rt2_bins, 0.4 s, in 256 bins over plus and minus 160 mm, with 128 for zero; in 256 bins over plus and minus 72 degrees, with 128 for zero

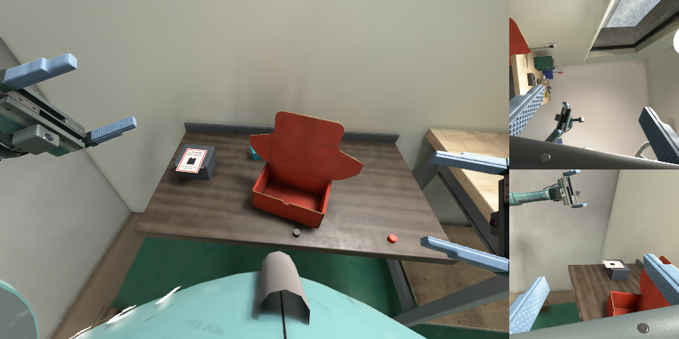R 298 -217 371, 32 94 -9, 88 -27 38, 110. L 380 260 443, 38 -90 22, -33 8 94, 110. Base. Head 5 46. Camera 109 8 601, 69 7 -72, 9 -100 0

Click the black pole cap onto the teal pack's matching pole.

0 128 128 128 128 128 128 0 115 119 79 174 104 123 0 128 128 128 128 128
